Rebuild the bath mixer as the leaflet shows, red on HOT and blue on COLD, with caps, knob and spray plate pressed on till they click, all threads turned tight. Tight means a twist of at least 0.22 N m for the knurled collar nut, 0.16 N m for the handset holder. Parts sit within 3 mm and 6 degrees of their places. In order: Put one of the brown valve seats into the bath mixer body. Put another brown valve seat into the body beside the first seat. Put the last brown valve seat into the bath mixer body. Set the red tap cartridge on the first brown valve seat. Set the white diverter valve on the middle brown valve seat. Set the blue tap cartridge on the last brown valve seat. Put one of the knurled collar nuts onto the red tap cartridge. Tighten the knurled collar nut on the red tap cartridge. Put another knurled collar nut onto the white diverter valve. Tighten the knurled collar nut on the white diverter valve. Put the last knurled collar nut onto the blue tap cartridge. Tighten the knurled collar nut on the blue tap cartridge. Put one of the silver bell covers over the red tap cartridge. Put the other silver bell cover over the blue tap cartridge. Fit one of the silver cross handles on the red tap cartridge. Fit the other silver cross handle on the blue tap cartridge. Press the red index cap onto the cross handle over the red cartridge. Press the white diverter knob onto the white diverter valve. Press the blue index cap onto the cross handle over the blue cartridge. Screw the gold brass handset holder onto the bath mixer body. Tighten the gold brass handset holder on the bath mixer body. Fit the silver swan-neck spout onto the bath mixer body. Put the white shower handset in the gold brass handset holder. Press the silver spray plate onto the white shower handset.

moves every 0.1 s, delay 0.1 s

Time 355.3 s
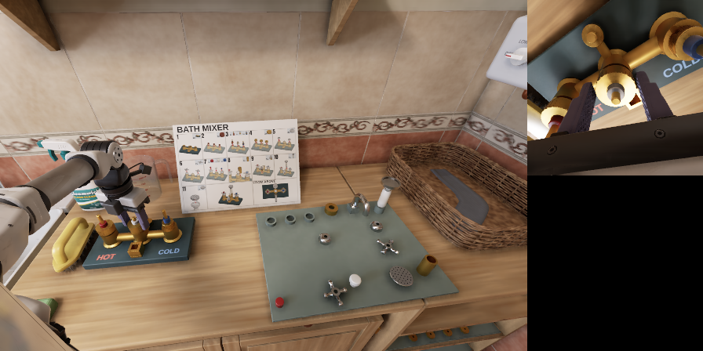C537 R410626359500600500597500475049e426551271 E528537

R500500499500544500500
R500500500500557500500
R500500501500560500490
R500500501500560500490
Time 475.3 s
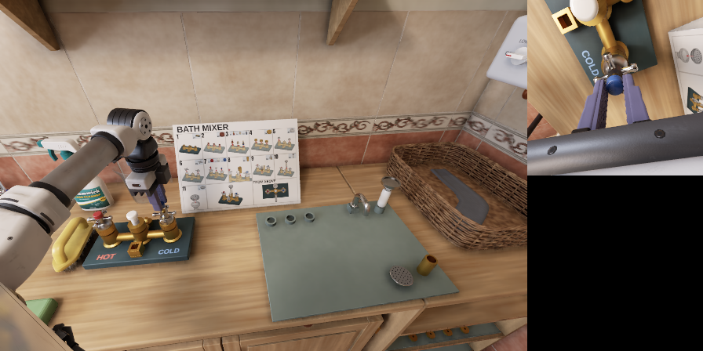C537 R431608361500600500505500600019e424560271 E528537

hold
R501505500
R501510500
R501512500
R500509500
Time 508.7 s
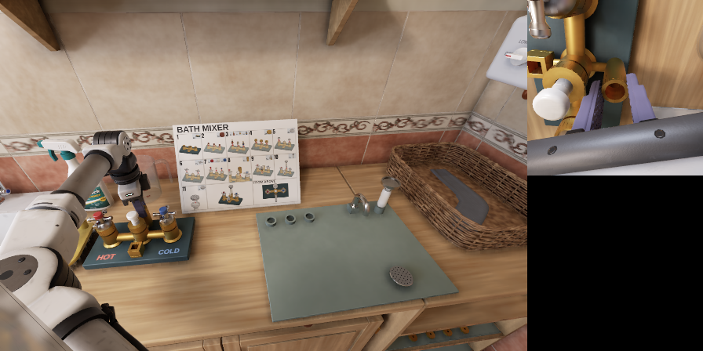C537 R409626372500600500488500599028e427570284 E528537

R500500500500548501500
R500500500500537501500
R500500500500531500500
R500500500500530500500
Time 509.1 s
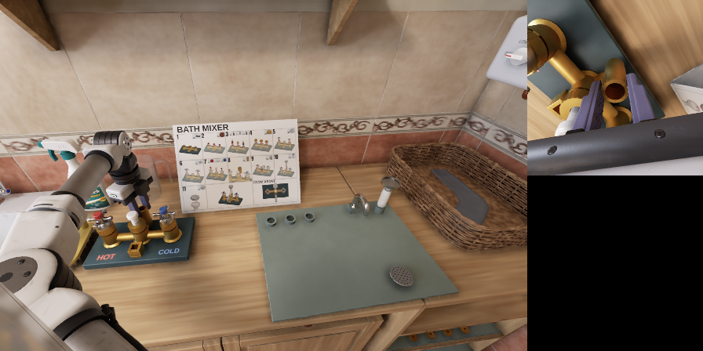C537 R409626372500600500538500593028e427570284 E528537

R500500500500530500500
R500500500500529500500
R500500500500520500500
hold
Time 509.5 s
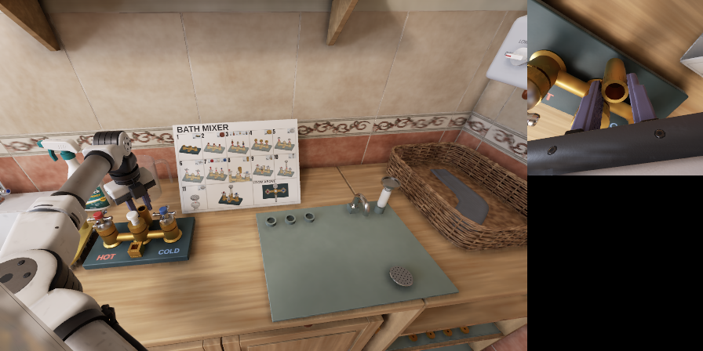C537 R409626372500600500570500572029e427571284 E528537

hold
hold
R500500500500501500510
R500500500500501500507
hold
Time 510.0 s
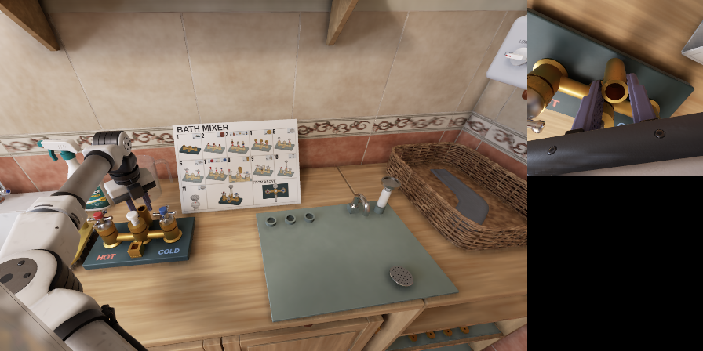C537 R409626372500600500572500569034e427571284 E528537

hold
hold
hold
hold
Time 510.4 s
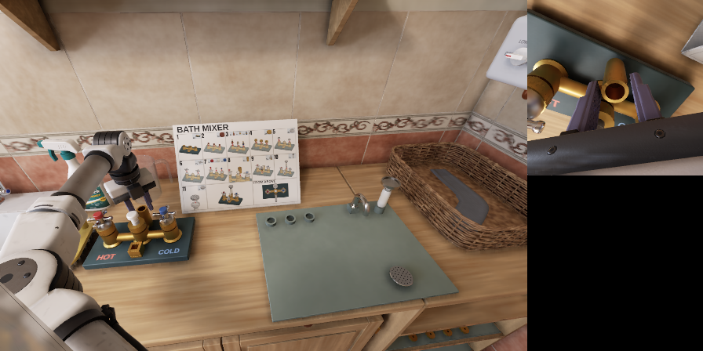C537 R409626372500600500573500569035e427571284 E528537

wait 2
R502487500500499500500
R506474500500497500500
R518462502500492500500
R531461503500487500500
R542467505500483500500
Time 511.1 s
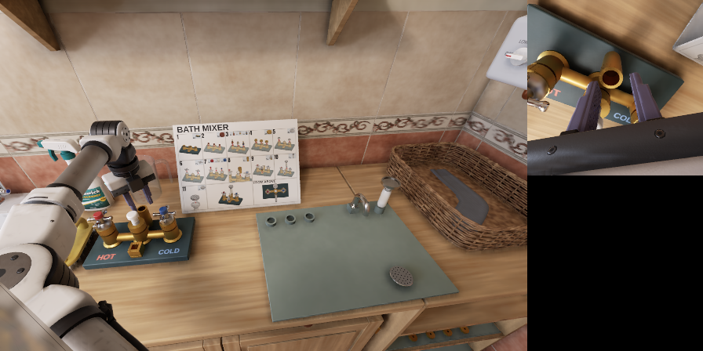C537 R413616373500600500567500574035e428564284 E528537

R547477505500480500500
R548486505499479500500
R549490505500479499500
R549494505500480499500
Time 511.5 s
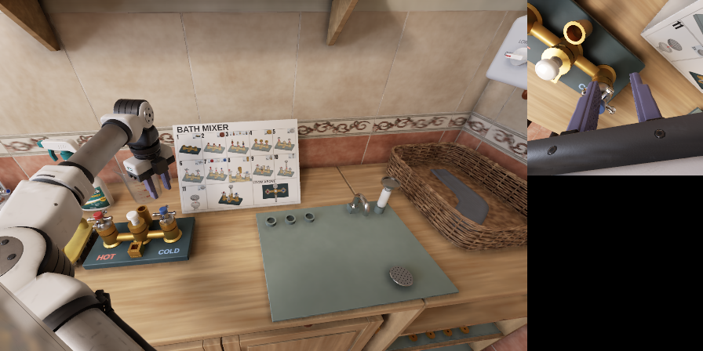C537 R431607375499600500545501589035e430559285 E528537

R549497505500480499500
R549499505500479500500
R549500505500479500500
R548501505500479499500
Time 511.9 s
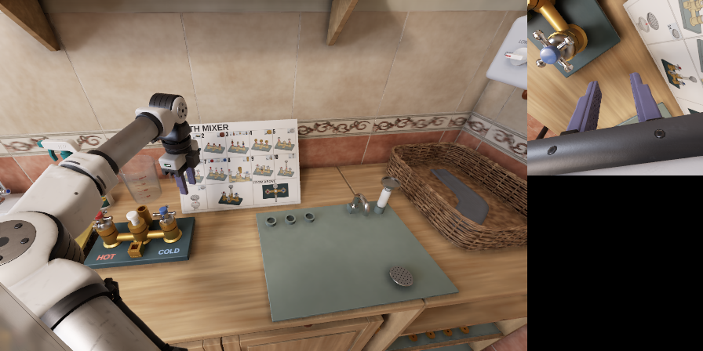C537 R453606377499600500515500599035e433556289 E528537

R548502505500479499500
R548503505500479500500
R549503505500479500500
R549503505500479499500
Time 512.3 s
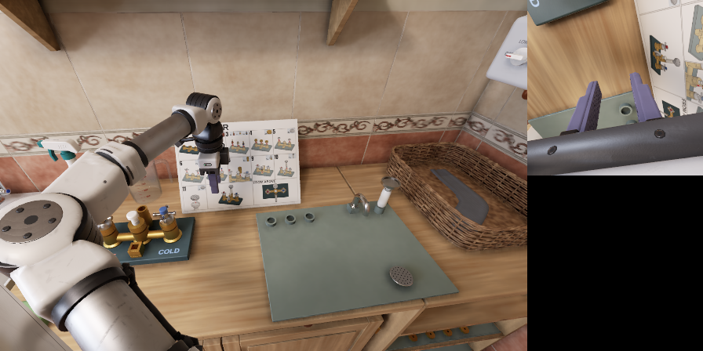C537 R470607378499600500489500599035e438554296 E528537

R549504505500479499500
R549504505500479500500
R549503505501480500500
R549503505501480500500
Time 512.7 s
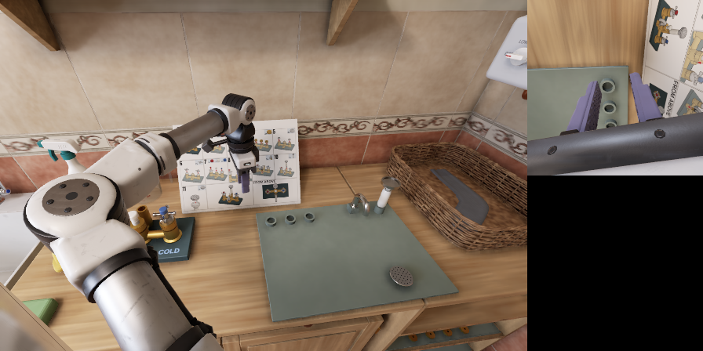C537 R490608380500600499461500592035e445552304 E528537

R548503504500479500500
R548504505500479500500
R549503505500479499500
R549503505501479499500
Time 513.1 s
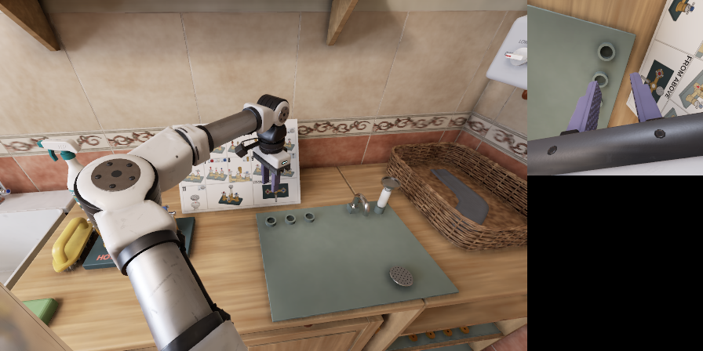C537 R509609382499600500437500577035e455551312 E528537

R548503505500479500500
R548504505500480500500
R549504505500480500500
R549503505501479500500
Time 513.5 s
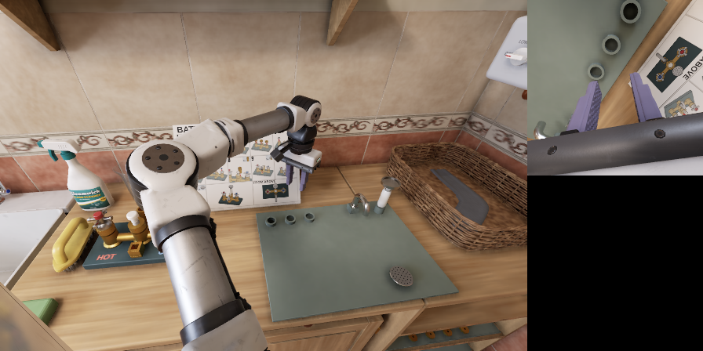C537 R531611384500600499415500553035e468550320 E528537

R549503505501479500500
R548504504501479499500
R549504504500479499500
R548503505500479500500
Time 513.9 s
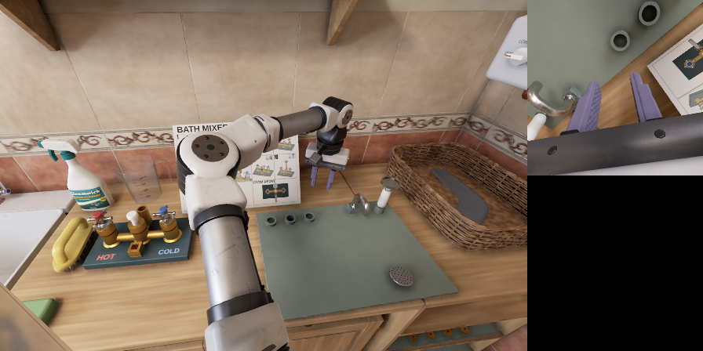C537 R548612386500600500405500530035e483551326 E528537

R549503505500480500500
R548504505501480500500
R547505504501480500500
R538507503501484500500
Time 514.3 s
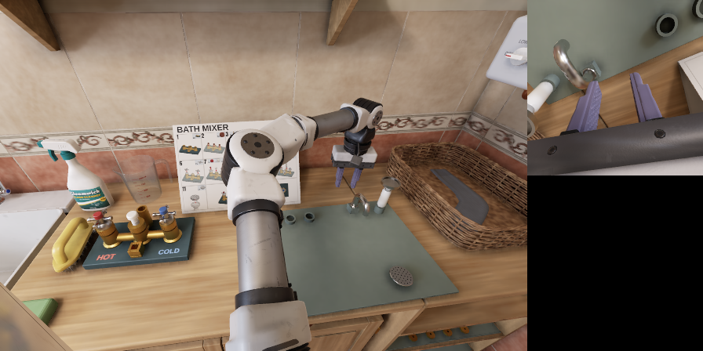C537 R567614388500600500400500502035e501553330 E528537

R528508502500488500500
R514506502
hold
hold
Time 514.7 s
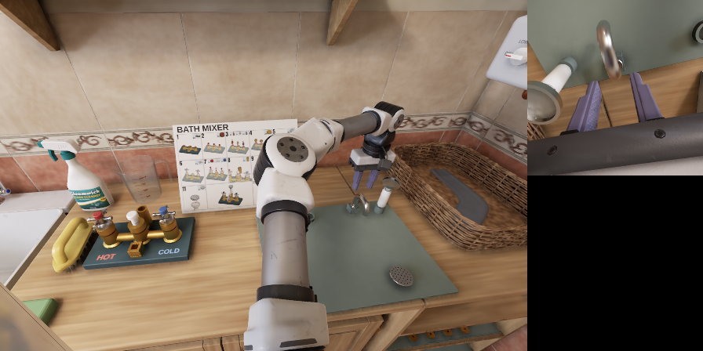C537 R577616389499600499401499487035e508555331 E528537

hold
hold
R500508501500499500500
R500517501
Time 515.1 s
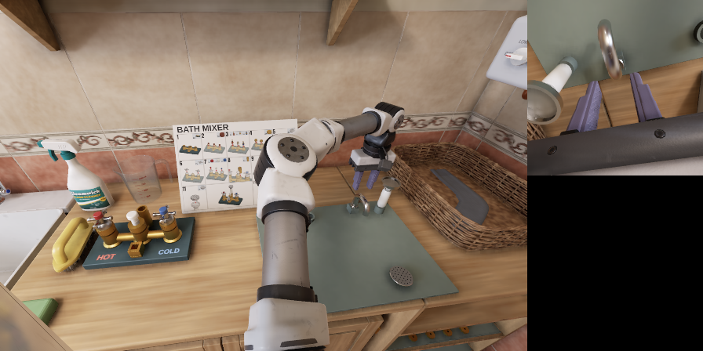C537 R577616389500600500401500488035e508555331 E528537

R500525501
R501527500
R500523500
R500517500
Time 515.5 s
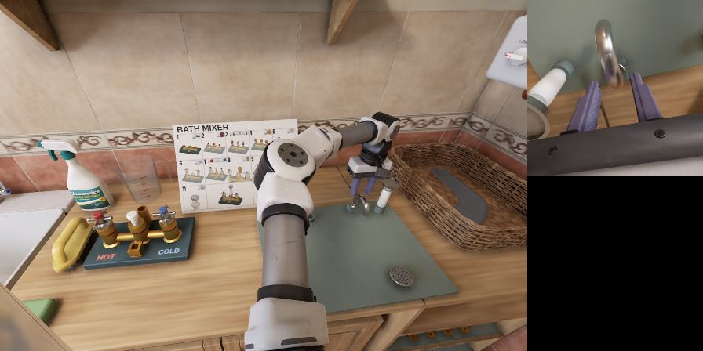C537 R577626389500600499401499487035e508560332 E528537

hold
R500503500
hold
R500500500500500499465
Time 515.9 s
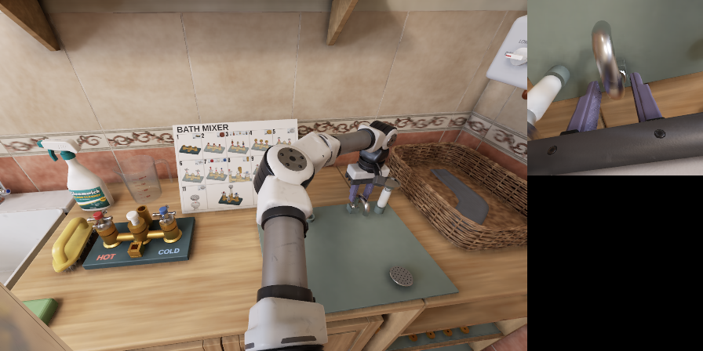C537 R577629389500600500401500487035e508561333 E528537

hold
R500500500500500500500
hold
hold
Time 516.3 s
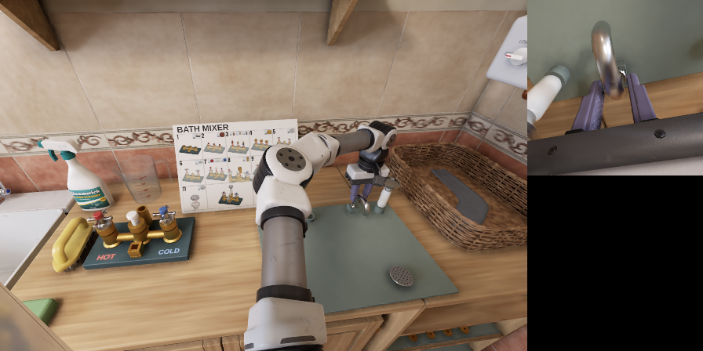C537 R577629389500600500401500487018e507561333 E528537

hold
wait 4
R500489500
R498478499
R486467496
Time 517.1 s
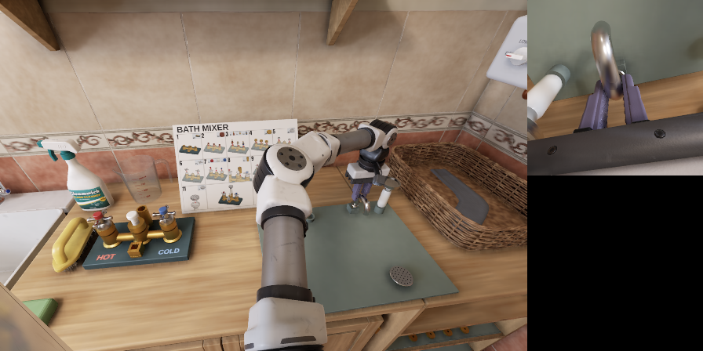C537 R577625389500600500401500487017e507559332 E528537

R471466492
R456472489500500500500
R449480486
R444486485e446487484
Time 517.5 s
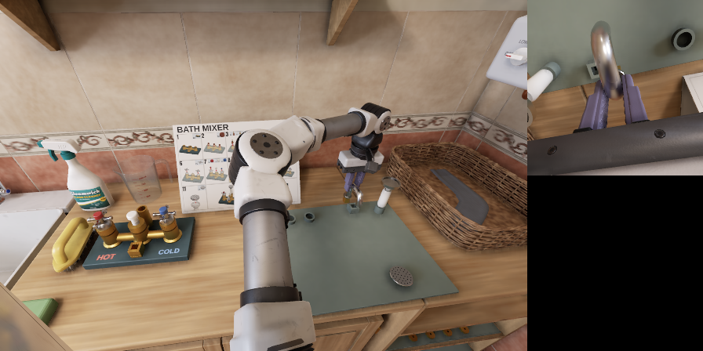C537 R560614384500600501401500487017e492550328 E528537

R443487485e445498484
R443488485e447501482
R443488485e450499479
R444488484e451505478
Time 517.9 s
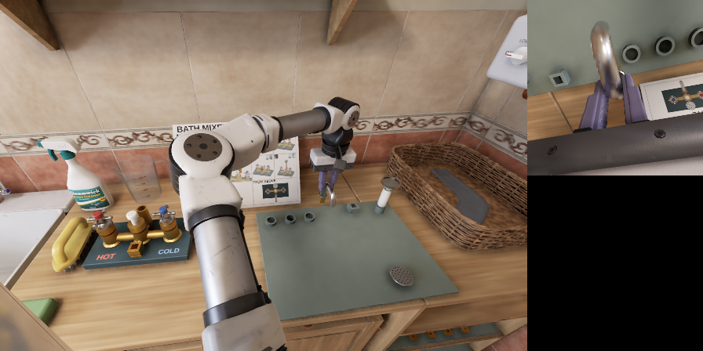C537 R540609379500600500401500487017e471549320 E528537

R444488484e454506476
R443489485
R443488485499501500500
R443487484
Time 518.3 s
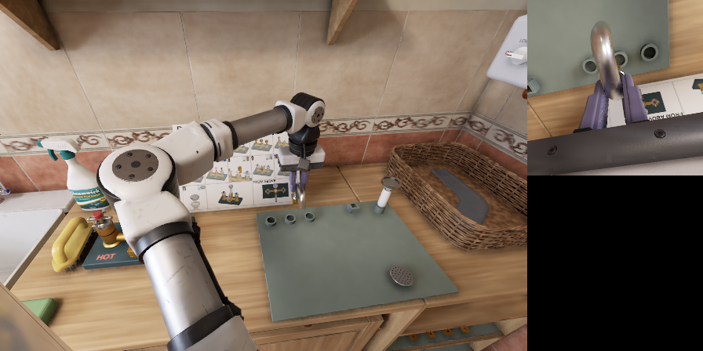C537 R518604373500600500401500487017e453549309 E528537

R444487484
R444488485
R444488485
R444488485
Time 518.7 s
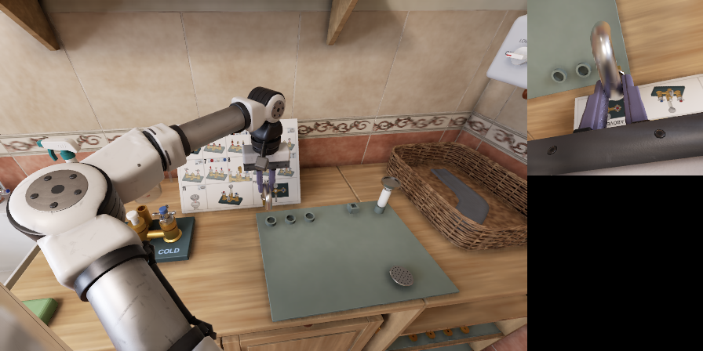C537 R495600367500600500401500488017e440548295 E528537

R444488485
R444489485
R444490484
R444491484
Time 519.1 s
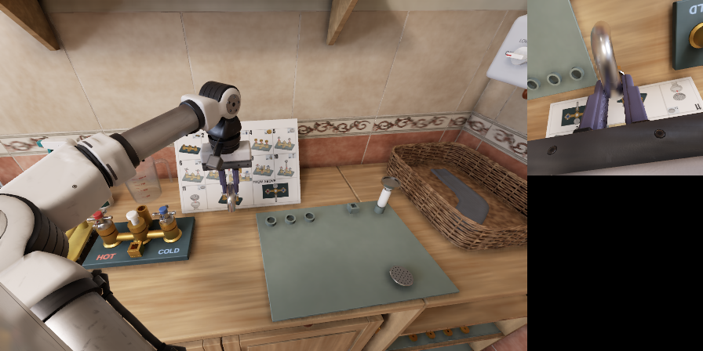C537 R473595361501600500401501488017e431548281 E528537

R444491484500501501500
R443493485
R443495485
R443499484
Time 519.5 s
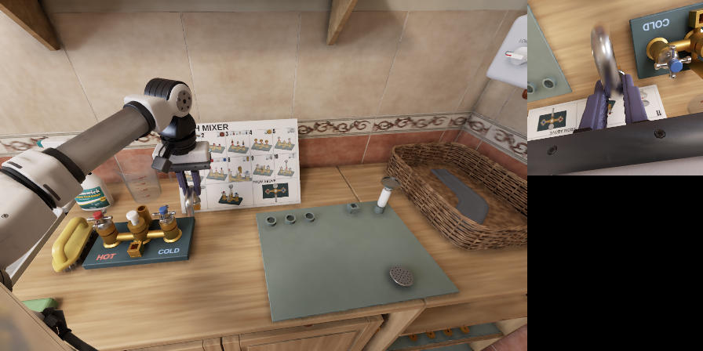C537 R450593355500600500401500489017e426549269 E528537

R444501484e493501475
R445505485
R447509486
R451517486
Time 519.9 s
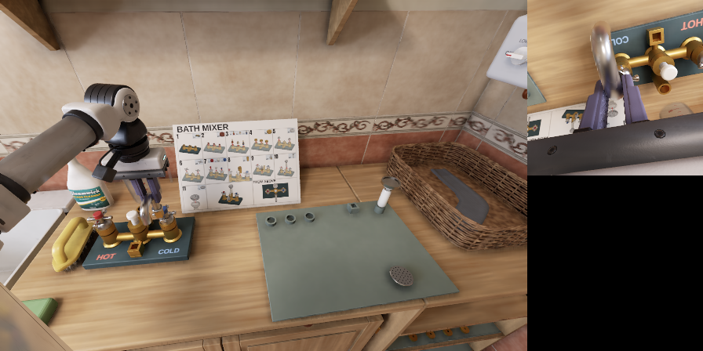C537 R426595348500600500401500489017e423551259 E528537

R456524488
R465533490
R474538493
R485537496
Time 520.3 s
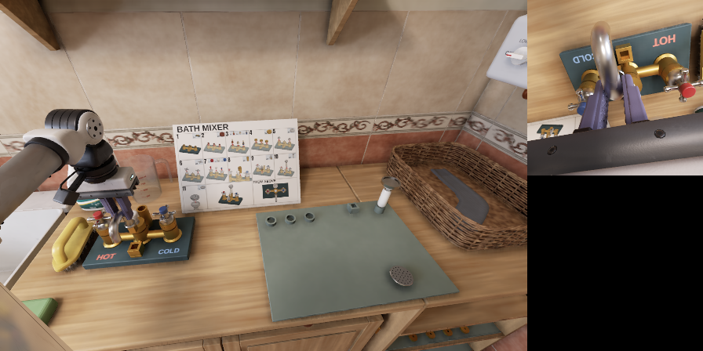C537 R414607345500600500401500489017e420558255 E528537

R493530498
R499517499500501500500
R500506499
R500500500500500500500
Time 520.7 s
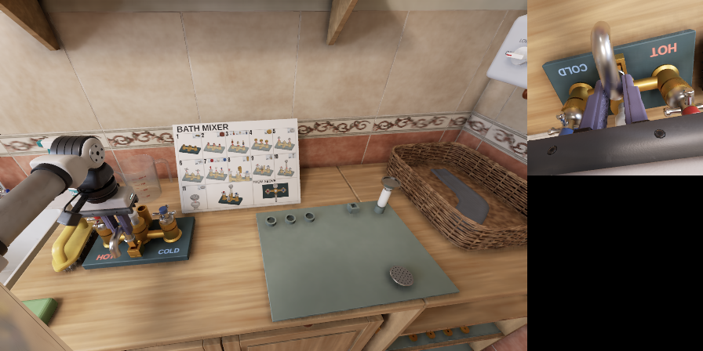C537 R412615344500600500401500490017e419562254 E528537

R500499500
hold
R500500500
R500503500
R500505500
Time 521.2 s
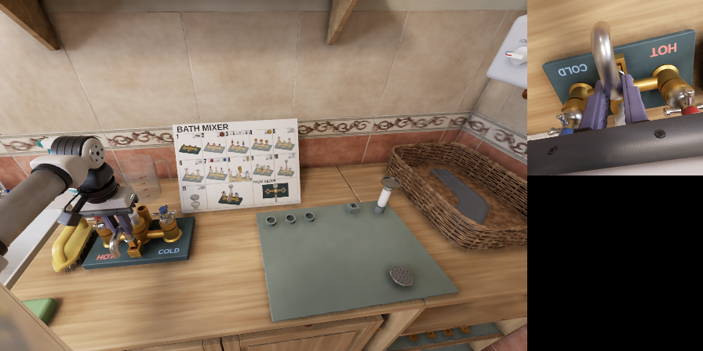C537 R412615344500600500401500489017e419562254 E528537

R500506500
R500506500
R500506500
R500506500
